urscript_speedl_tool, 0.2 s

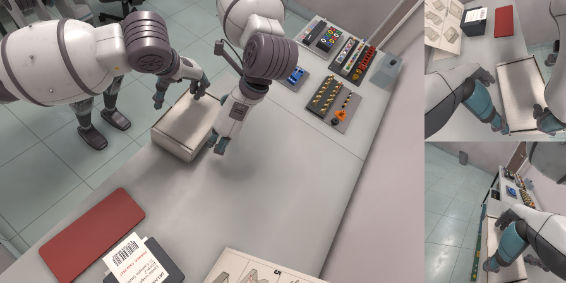R -1 543 464, -8 100 -3, 81 8 58, 99, tips 21 -2 153, 30 118 155, 6 117 155. L 124 551 398, 2 88 48, 23 -47 85, 115, tips 21 10 153, 30 -126 155, 6 -126 154. Base. Camera 1498, 15 85 51, 98 -18 0

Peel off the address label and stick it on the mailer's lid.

speedl(in_tool([-0.084, -0.133, -0.030, -0.29, -0.18, 0.56]), a=5) # right
rq_move(75) # right
set_thumb([0.000, 0.038, 0.000]) # right
set_index([0.000, -0.034, 0.000]) # right
set_middle([-0.004, -0.034, -0.004]) # right
speedl(in_tool([-0.008, 0.081, -0.082, 0.03, -0.03, 0.02]), a=5) # left
rq_move(13) # left
set_thumb([0.000, -0.013, 0.000]) # left
set_index([0.000, 0.010, 0.000]) # left
set_middle([0.000, 0.010, 0.000]) # left
set_base([0.000, 0.000, 0.00])
